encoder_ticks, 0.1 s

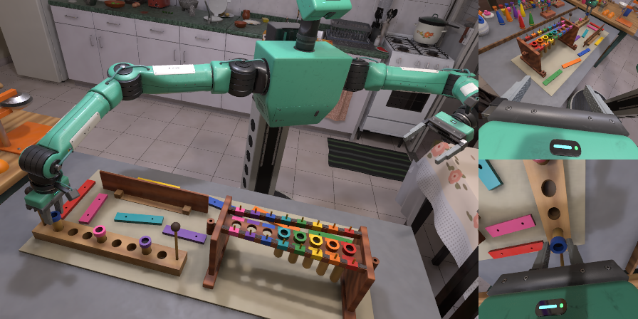R joints 81 92 -96 61 -90 76 -91, 358 -887 103, -7 -12 -99, 87 -49 0, 34. L joints 99 64 -88 109 135 -58 -49, 544 186 358, 6 -81 -59, -100 -7 0, 110. Torso joints 616. Base. Camera 1070 -603 811, -75 29 -60, 29 95 10
2969,3097,954,2738,1023,2917,1012,34,3175,2781,1046,3292,3587,1387,1490,110,616,0,0,2048

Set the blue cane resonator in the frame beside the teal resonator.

2969,3096,954,2738,1023,2917,1011,21,3174,2781,1046,3292,3587,1387,1490,110,616,0,0,2048
